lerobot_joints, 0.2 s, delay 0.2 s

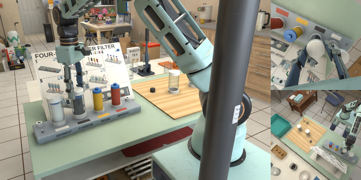R joints -52 33 -36 85 20 68 -30, 507 254 148, 0 0 -100, -69 73 0, 55. Torso joints 346. Base. Camera -299 415 483, 81 -43 -39, -47 -88 -2
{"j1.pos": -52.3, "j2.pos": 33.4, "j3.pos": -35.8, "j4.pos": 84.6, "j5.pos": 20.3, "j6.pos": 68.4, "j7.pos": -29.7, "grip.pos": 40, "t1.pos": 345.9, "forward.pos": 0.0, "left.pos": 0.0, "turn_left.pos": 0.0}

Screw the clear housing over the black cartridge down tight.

{"j1.pos": -58.4, "j2.pos": 37.0, "j3.pos": -46.5, "j4.pos": 84.5, "j5.pos": 27.9, "j6.pos": 70.7, "j7.pos": 14.0, "grip.pos": 33, "t1.pos": 347.4, "forward.pos": 0.0, "left.pos": 0.0, "turn_left.pos": 0.0}
